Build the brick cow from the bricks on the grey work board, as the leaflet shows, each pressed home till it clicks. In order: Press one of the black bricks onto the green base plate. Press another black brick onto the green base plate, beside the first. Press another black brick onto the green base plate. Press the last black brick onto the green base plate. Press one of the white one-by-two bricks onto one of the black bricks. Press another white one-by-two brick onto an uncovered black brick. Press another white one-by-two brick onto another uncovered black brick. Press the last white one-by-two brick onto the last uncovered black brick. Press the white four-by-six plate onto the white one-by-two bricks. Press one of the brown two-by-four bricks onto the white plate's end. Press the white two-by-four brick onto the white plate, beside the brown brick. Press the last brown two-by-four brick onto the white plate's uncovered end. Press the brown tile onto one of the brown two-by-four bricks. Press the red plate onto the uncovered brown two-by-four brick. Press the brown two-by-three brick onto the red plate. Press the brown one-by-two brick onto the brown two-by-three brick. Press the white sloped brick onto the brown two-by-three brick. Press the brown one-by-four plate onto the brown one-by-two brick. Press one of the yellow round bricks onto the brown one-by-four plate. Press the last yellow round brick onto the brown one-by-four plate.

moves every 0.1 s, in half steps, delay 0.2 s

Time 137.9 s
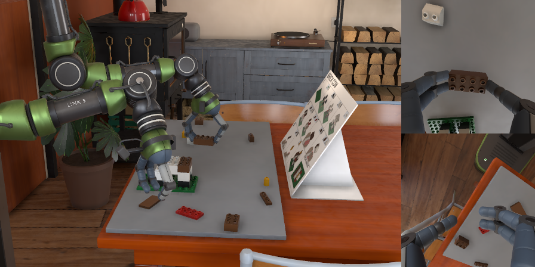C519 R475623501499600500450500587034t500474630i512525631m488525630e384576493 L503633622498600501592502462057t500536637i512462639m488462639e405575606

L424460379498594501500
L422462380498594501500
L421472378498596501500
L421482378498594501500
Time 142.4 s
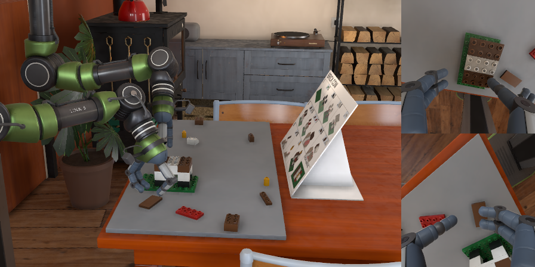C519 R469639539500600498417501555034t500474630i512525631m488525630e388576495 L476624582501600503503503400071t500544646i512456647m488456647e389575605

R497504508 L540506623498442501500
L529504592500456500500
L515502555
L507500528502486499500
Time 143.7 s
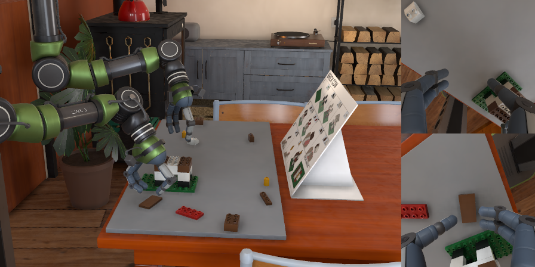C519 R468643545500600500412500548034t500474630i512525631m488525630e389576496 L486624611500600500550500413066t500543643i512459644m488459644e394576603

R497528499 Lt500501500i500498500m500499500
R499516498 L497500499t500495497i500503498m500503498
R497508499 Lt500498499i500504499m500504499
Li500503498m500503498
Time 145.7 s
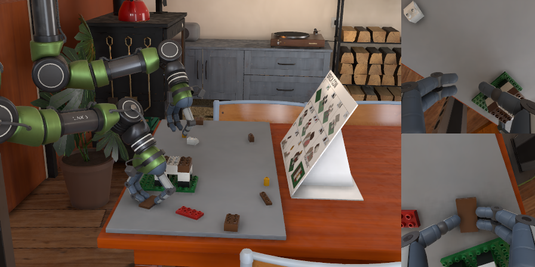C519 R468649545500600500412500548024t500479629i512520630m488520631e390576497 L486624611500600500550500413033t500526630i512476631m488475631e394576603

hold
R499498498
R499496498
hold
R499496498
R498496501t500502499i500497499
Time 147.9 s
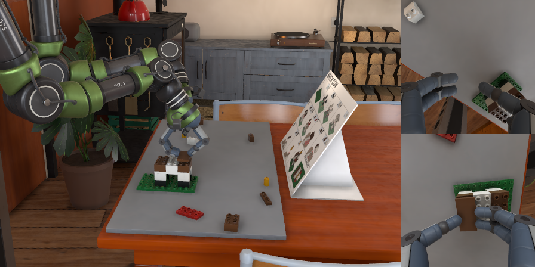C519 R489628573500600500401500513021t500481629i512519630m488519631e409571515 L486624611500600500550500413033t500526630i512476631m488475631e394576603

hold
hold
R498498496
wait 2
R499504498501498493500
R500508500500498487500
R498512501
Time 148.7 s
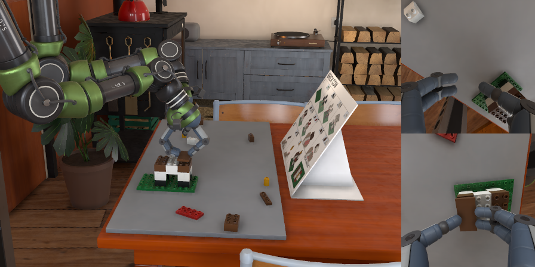C519 R489627573500600500401500513021t500481629i512519630m488519631e409571515 L486624611500600500550500413033t500526630i512476631m488475631e394576603

R497510499500498491500
R497510499
R497510499
R497510499
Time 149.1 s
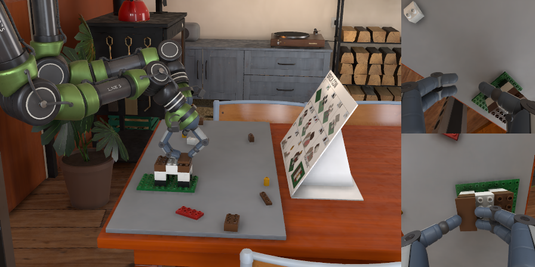C519 R489629573505600500401505512021t500481629i512519630m488519631e407571514 L486624611500600500550500413033t500526630i512476631m488475631e394576603

R497508499
hold
hold
R499504498i500499501
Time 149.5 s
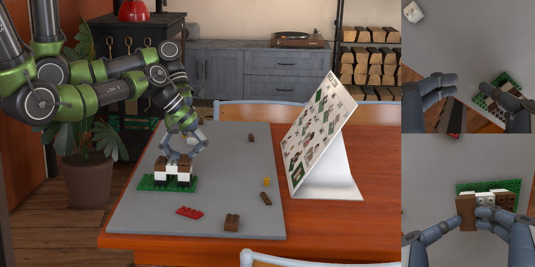C519 R489630573507600500401506512021t500481629i512519630m488519631e407572514 L486624611500600500550500413033t500526630i512476631m488475631e394576603

R498500496500500500500t500501500i500499500m500499500
R498498496t500499500i500501500m500501500
Rt500497500i500502500m500502500
R499496498500500504500t500496500i500504500m500504500
R499494498500500509500i500503500
R499490498501500511500t500498500
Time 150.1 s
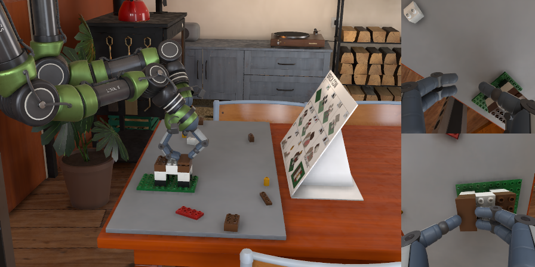C519 R489630573507600500401506512022t500480629i512520630m488520631e407572514 L486624611500600500550500413033t500526630i512476631m488475631e394576603

R499492498500500509500
R499494498499500507500t500499500
hold
R497498499
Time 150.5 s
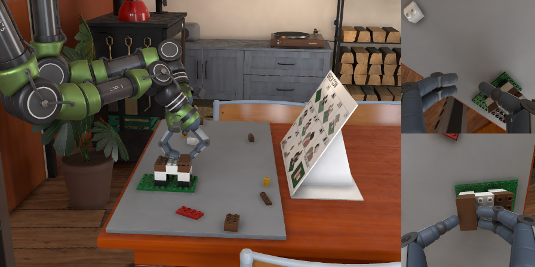C519 R489629573502600500401502511029t500477629i512523630m488523631e408571515 L486624611500600500550500413033t500526630i512476631m488475631e394576603

hold
hold
R500498500t500505500i500496500m500495500
hold
R502498499i500496500m500495500
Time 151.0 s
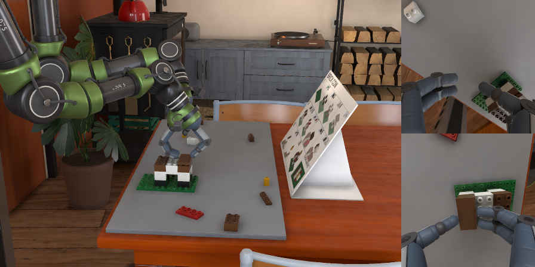C519 R489629573500600500401500512029t500476629i512523630m488523631e409571515 L486624611500600500550500413033t500526630i512476631m488475631e394576603

Rt500505500i500496500m500495500
R502498499t500505500i500496500m500495500
R502500499i500496500m500495500
R501504497t500505500i500496500m500495500
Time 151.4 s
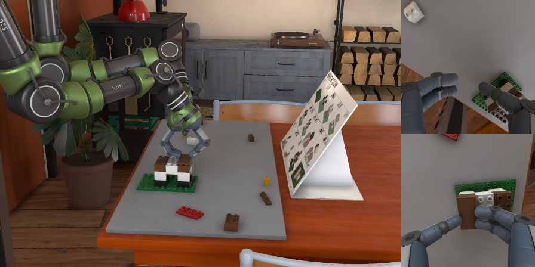C519 R489629573500600500401500512019t500482629i512518630m488517631e409571515 L486624611500600500550500413033t500526630i512476631m488475631e394576603

R501508497i500496501m500496500
R498518496i500496501m500497500
R493528495t500502499i500499499m500498499
R490538494t500507496i500495497m500494497
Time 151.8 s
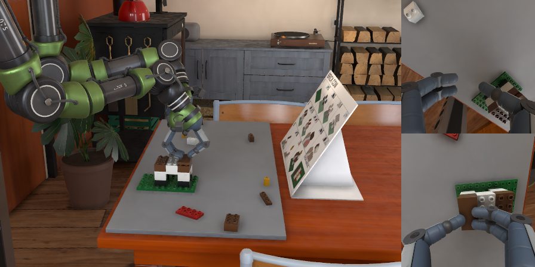C519 R490629573500600500401500512008t500487629i512514630m488512631e410571516 L486624611500600500550500413033t500526630i512476631m488475631e394576603

R488544493t500510495i500493496m500492496
R489544492
Rt500503500i500497501m500497501
Rt500500503i500500504m500499504
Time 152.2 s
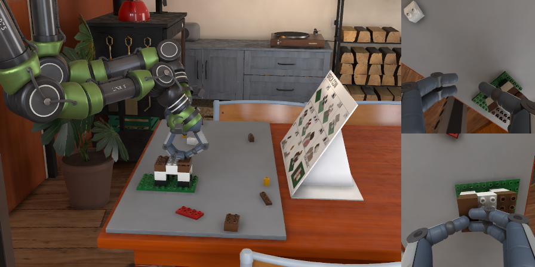C519 R490631573501600500401501511000t500495623i512508625m488505625e410570516 L485624611500600500550500413033t500526630i512476631m488475631e394576603

Rt500498503i500501504m500500504
Rt500497504i500502505m500501505
hold
R494534492t500496505i500503505m500502505
R494532492
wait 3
Rm500503505
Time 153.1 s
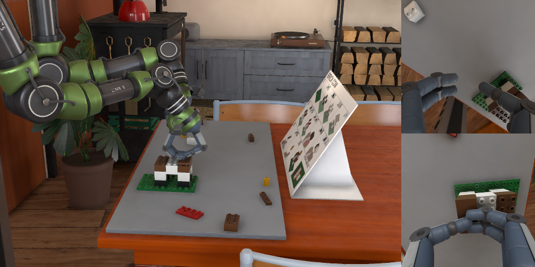C519 R489631573501600501401501511000t500497622i512506624m488504624e409571515 L485624611500600500550500413033t500526630i512476631m488475631e394576603

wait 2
R498498496t500495505
R495494494t500492507i500505506m500505506
R495490494t500490507i500507506m500508506
R495492494498500501500t500491505i500506504m500508504
R493494495t500491504i500506503m500508503
Rt500492504m500505502
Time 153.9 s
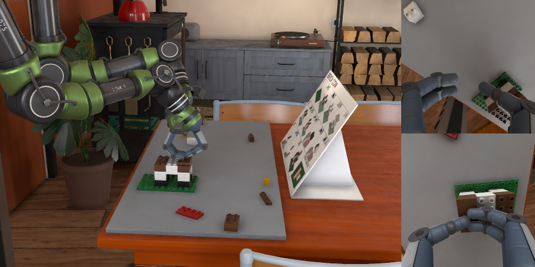C519 R490630573500600500401500512000t500493626i512508628m488507628e409571515 L486624611499600500550500413033t500526630i512476631m488475631e394576603

Ri500501501m500502501
hold
Rt500497502
Rm500499500
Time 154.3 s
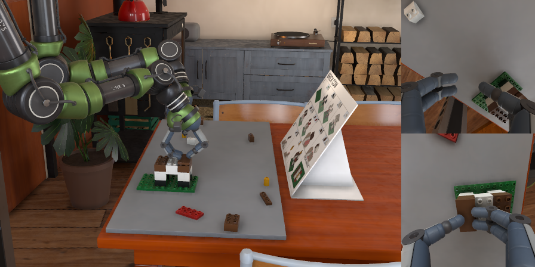C519 R489629572500600499401500512011t500485629i512514631m488514630e409571515 L486624611500600500550500413033t500526630i512476631m488475631e394576603

R500500500t500502499i500498499m500498499
R504498503t500510494i500492496m500493496
R507496505t500517488i500488493m500488493
R507496505502500499500t500516489i500488493m500488494
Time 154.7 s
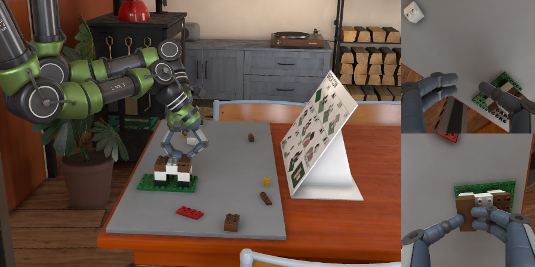C519 R489629572500600499401500512011t500484630i512513631m488513630e409571515 L486624611500600500550500413033t500526630i512476631m488475631e394576603

R505500502t500509495i500492497m500492497
R502504499t500492508i500506505m500506505
Rt500491508
hold
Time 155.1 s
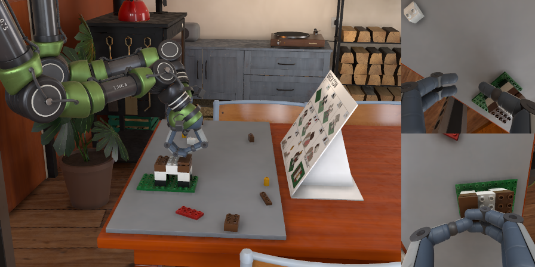C519 R490629573500600500401500512000t500498621i512504626m488504626e410570516 L486624611500600500550500413033t500526630i512476631m488475631e394576603

hold
hold
R497506499t500499501
R497512499t500499501
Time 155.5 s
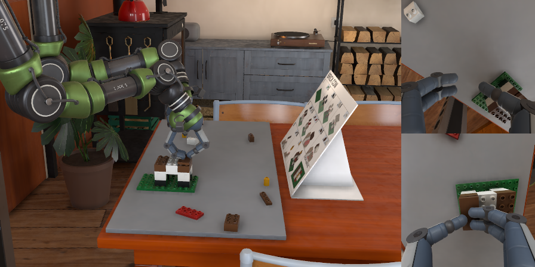C519 R490629573500600500401500512002t500490629i512509630m488510630e410570516 L486624611500600500550500413033t500526630i512476631m488475631e394576603

R497516499
R497522499
R497526499t500498502
R496526497m500500501
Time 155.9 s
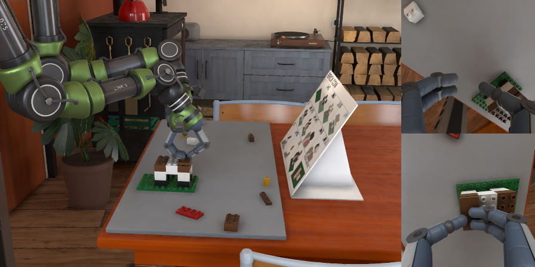C519 R491630573500600500401500512002t500490628i512510630m488510630e410570516 L486624611500600500550500413033t500526630i512476631m488475631e394576603

R496524497t500497502
Rt500497503i500502503m500501503
Rt500496504i500502504
Rm500502504
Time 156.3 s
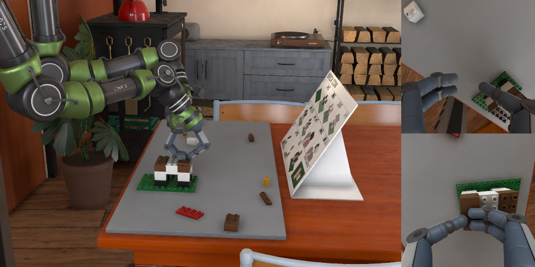C519 R491630573501600500401501512001t500490628i512509628m488509628e410570516 L486624611500600500550500413033t500526630i512476631m488475631e394576603

Ri500503504m500503504
R500500500500500500500t500493504i500506504m500505504
R499498498t500491505i500508505m500507505
R496496497499500503500t500490504m500508505
R492496497t500495501i500507504m500508503
R490494498t500502498i500506503m500507503
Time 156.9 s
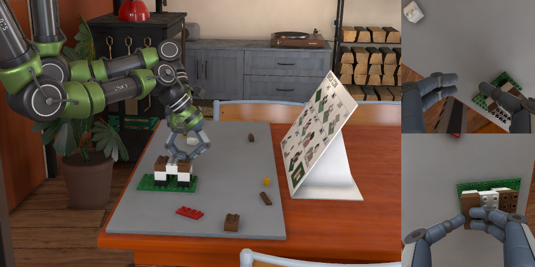C519 R491630573501600500401501512009t500484632i512511631m488510631e410570516 L486624611500600500550500413033t500526630i512476631m488475631e394576603

Ri500505502
Rt500504498m500503501
R496498497i500502500
Rm500501499
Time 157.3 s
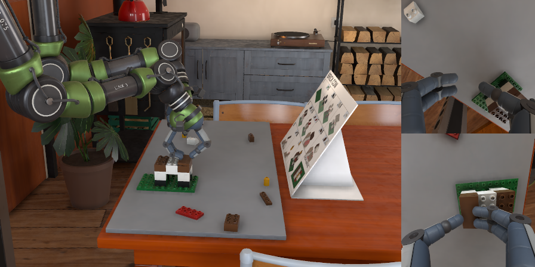C519 R490629573499600500401499512015t500484631i512516633m488516633e410570516 L486624611500600500550500413033t500526630i512476631m488475631e394576603

Ri500499499m500500499
Ri500497499m500498499
Rt500501499i500496498m500496498
R497496499t500506497i500494497m500494497
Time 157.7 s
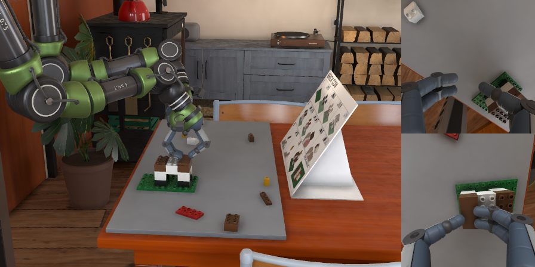C519 R490629573499600500401499512014t500486630i512517633m488517632e410570516 L486624611500600500550500413033t500526630i512476631m488475631e394576603

R496494500t500503500i500495499m500495499
R495494498499500498500t500505497i500495497m500495497
R492498497t500499501i500499500m500500501
R494504496t500499501m500499500
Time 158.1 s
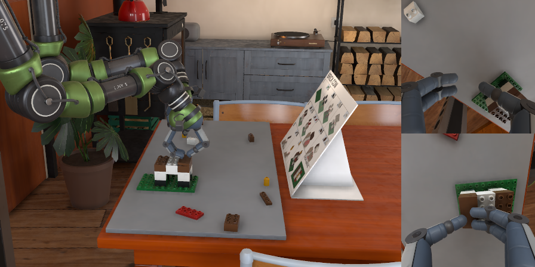C519 R490629573499600500401499512004t500490628i512511630m488511630e410570516 L486624611500600500550500413033t500526630i512476631m488475631e394576603

R495512498i500500501m500500501
R494524496i500500501
R493532495
R492536493m500500501
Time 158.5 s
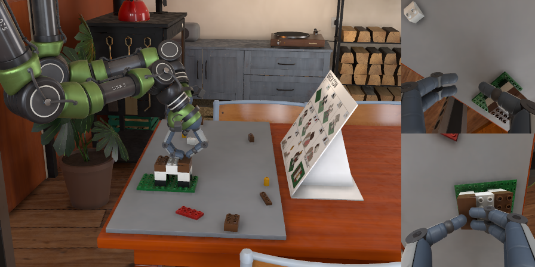C519 R489630573500600499401500512004t500489629i512510630m488510630e409571515 L486624611500600500550500413033t500526630i512476631m488475631e394576603

R489542492
Rm500501501
R489536492t500501501i500499500m500499500
Rt500503500i500497500m500498500
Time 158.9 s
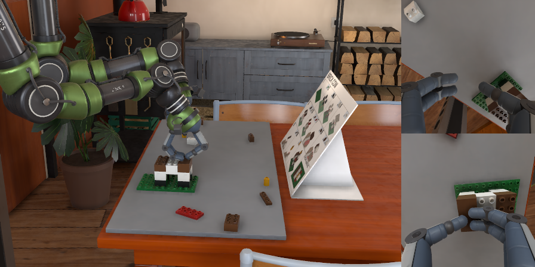C519 R489631573501600500401501512001t500490626i512509629m488509629e409571515 L486624611500600500550500413033t500526630i512476631m488475631e394575603

Rt500506498i500495499m500496499
R491532491499502503500m500496500
Rt500502501
Rt500499502i500500503m500500503
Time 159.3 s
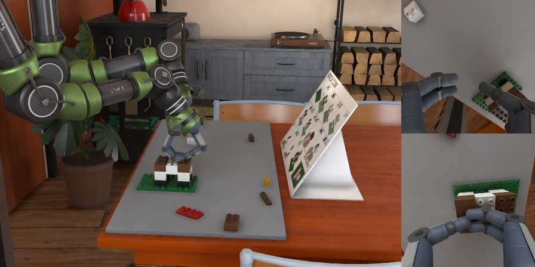C519 R489632573501600500401501511000t500496623i512505625m488506625e409571515 L485624611500600500550500413033t500526630i512476631m488475631e394576603

R496526491t500498503i500501504m500501504
R499510494t500497504i500502504m500502504
R503486496t500494505i500505505m500505505
R504480498t500490507i500508506m500508506
R502480499t500490506i500509505m500508505
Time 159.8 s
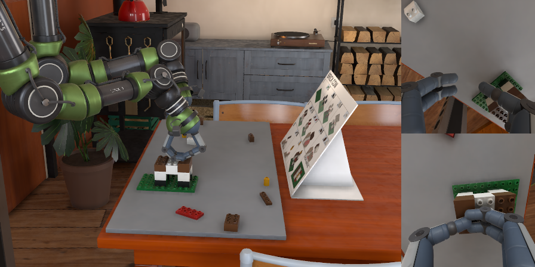C519 R489632573501600500401501512000t500496623i512504625m488505625e409571515 L485624611500600500550500413033t500526630i512476631m488475631e394576603

R499478494500510500500t500492504
R496474487500526500500t500496502i500503501
R491470469500554500500t500499500m500501500
R490472447500584500500t500501500
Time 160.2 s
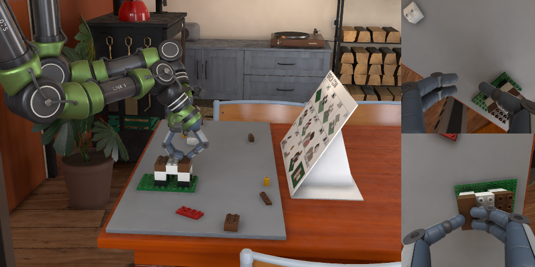C519 R489629573500600500401500515010t500485630i512513631m488512631e409571515 L486624611499600500550500413033t500526630i512476631m488475631e394576603

R487476428500606500500
R487480418501620497500
R483482410503624496500 L500498491500510500500
R481484407507626492500 L499498480500526500500
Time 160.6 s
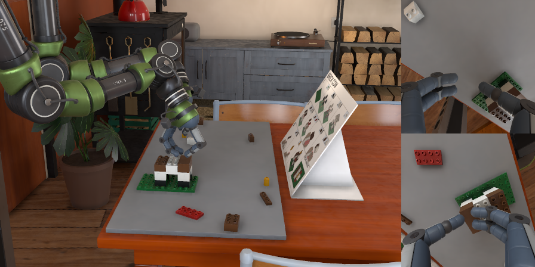C519 R488625565500600501417499555010t500486630i512513631m488513631e410571515 L486624611500600500550500413033t500526630i512476631m488475631e394576603

R479486401517624485500 L500498460500554500500
R477488398528620475500 L502500439500584500500
R477488398538616468500 L504500420500606496500
R476488400545612465500 L505500409502620490500
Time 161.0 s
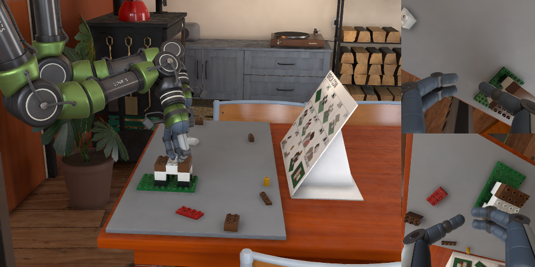C519 R486623551507600505470497595010t500486630i512513631m488513631e409571512 L486624608500600500534500406033t500526630i512476631m488475631e396576604

R480488408549612467500 L504500403503622479500
R479488415551612473500 L504500398506620466500
R481488420553614481500 L502500399508618456500
R482490426554614487500 L501500402512616452500
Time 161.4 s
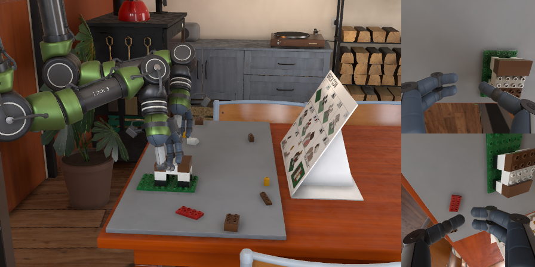C519 R483621536532593517528473592010t500486630i512513631m488513631e397575500 L487624594507600501472503404033t500526630i512476631m488475631e402576605

R484490430555616493500 L501502406517616452500
R486490434554616501500 L502502412521616452500
R486490434553616508500 L503502419526618456500
R486490435551616513500 L503500423527618460500
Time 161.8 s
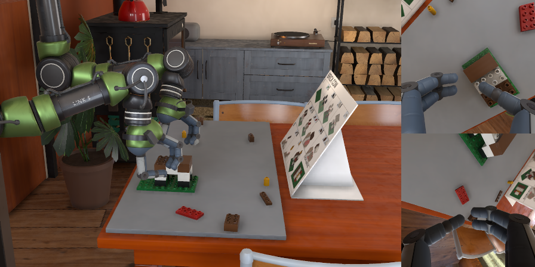C519 R481619524550585518571448548010t500486630i512513631m488513631e386576494 L489625578531595496423522440033t500526630i512476631m488475631e400576604

R486490435551614518500 L502500426533620466500
R488490435549614523500 L503502429535620472500
R489488432547614528500 L504504431538620477500
R487488428545614534500 L504506431541618484500
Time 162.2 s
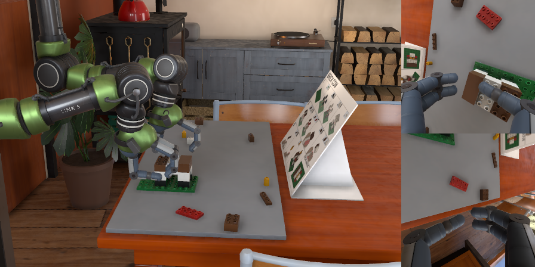C519 R479617514553584508584449482010t500486630i512513631m488513631e381575493 L490625566545588485411546502033t500526630i512476631m488475631e399576604

R487486424543614537500 L504512431546618493500
R488486419540614541500 L505520433550616502500
R487486413535614545500 L507530432553614512500
R487486409530614548500 L508538429553612523500
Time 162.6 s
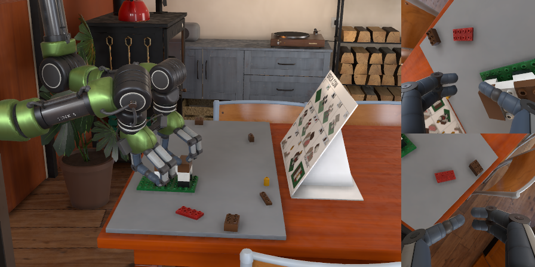C519 R477616502539592501561475425010t500486630i512513631m488513631e381576495 L491626555540589477437545564033t500526630i512476631m488475631e404575601

R486484402523616547500 L508542425553612532500
R485484401517618543500 L508544420552612535500
R484484403512618534500 L508546420543612530500
R483484410509618522500 L505544424532614520500
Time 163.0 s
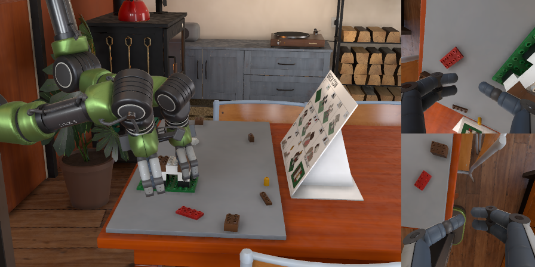C519 R475614487515599499507498400010t500486630i512513631m488513631e387576495 L492633544516598486486516598033t500526630i512476631m488475631e416573590

R485486427504602513500 L503538437517600512500
R487490446501580506500 L500528453507578505500
R491494469499550503500 L499518474503550501500
L500508487
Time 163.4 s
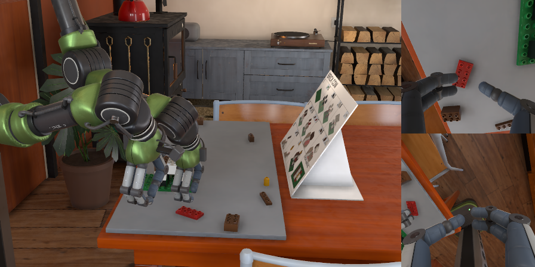C519 R473612473501600500448501415010t500486630i512513631m488513631e388576494 L493640532500600500542500591033t500526630i512476631m488475631e425567577

R498498496
hold
L498500501
hold
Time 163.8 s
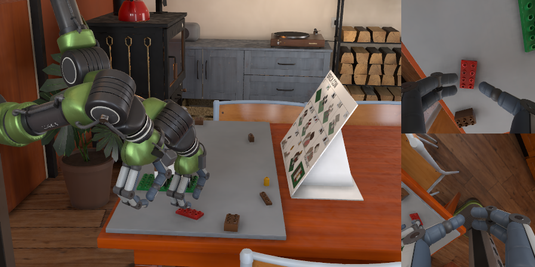C519 R472611470500600500435500424010t500486630i512513631m488513631e386576495 L493642530500600501556499583033t500526630i512476631m488475631e425567576

hold
hold
R497498504 L499498503
R498498505 L498498505
hold
